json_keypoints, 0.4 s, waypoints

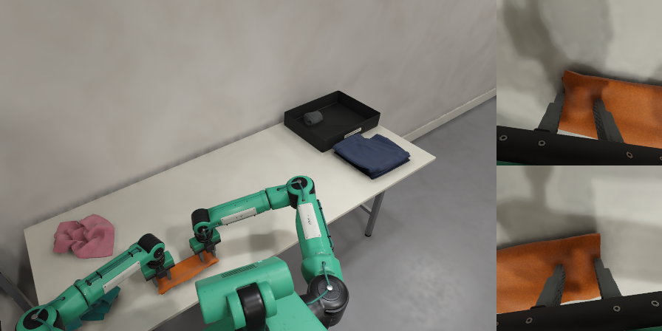R 565 -118 871, -1 1 -100, -1 -100 -1, 41. L 568 73 871, 1 0 -100, 0 -100 0, 41. Base. Camera -223 166 2039, 64 -40 -65, -55 -83 -3
{"right": {"points": [565.3, -119.5, 991.3, 564.9, -88.1, 871.6, 564.4, -148.7, 871.0]}, "left": {"points": [566.8, 72.8, 990.8, 567.8, 42.4, 870.9, 567.5, 103.1, 870.8]}, "base": [0.0, 0.0, 0.000]}

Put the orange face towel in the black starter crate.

{"right": {"points": [565.3, -115.5, 988.4, 564.6, -89.5, 868.6, 564.2, -139.7, 868.3]}, "left": {"points": [567.2, 67.8, 987.3, 567.8, 43.8, 867.1, 567.6, 94.0, 867.5]}}
